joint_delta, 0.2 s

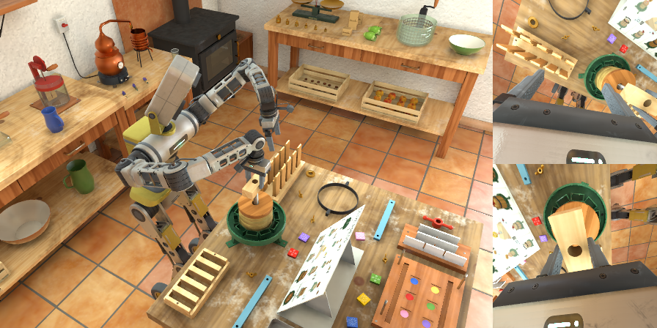R joints 114 8 -96 71 -67 95 154, 469 3 304, 0 -1 -100, -100 1 0, 45. L joints 138 47 -114 102 114 -88 65, 441 220 353, 21 0 -98, 26 -96 6, 110. Torso joints 408. Base. Camera 1005 -924 1358, -39 63 -67, 86 50 -3

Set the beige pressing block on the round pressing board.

R494497498506496490507490 L500501500501500500500500 B500500500
